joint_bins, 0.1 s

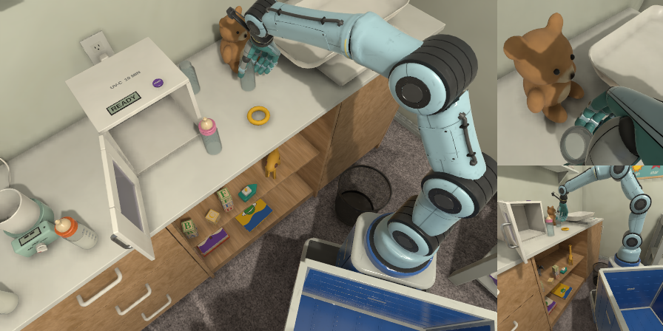R joints -59 2 27 79 -13 54 88, 602 585 939, -28 38 -88, 90 -21 -38, 55, tips 18 19 148, 25 92 149, 5 92 149, -15 92 145, -33 93 130. Camera -146 290 1720, 45 21 -87, 29 -95 -7

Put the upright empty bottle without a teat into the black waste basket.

128 128 128 128 128 128 128 106 128 130 128 128 127 128 128 127 128 128 127 128 128 126 128
